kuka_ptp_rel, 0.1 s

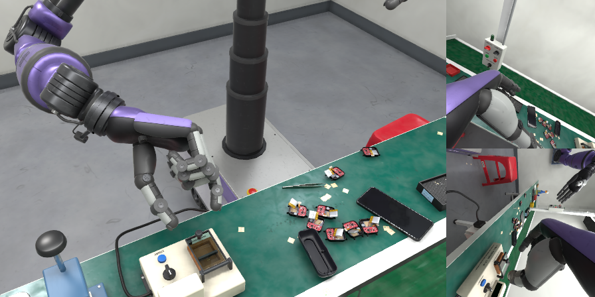R joints -3 49 12 109 90 -55 -110, 726 -558 128, 81 0 -59, 0 100 0, 44, tips 27 33 218, 27 131 219, 11 76 130, -17 70 116, -37 68 105. L joints 48 36 -42 140 33 -93 124, 662 93 367, 29 -77 -56, -83 -49 25, 168, tips 26 18 216, 37 -182 218, 7 -183 219, -22 -184 213, -49 -181 180. Torso joints 473. Camera 1243 -757 767, -67 35 -66, 47 89 0

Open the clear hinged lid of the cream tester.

R: PTP_REL {A1 0.04, A2 -0.30, A3 -0.30, A4 -0.38, A5 -0.09, A6 0.15, A7 -0.49}
R: GRIP(44.0)
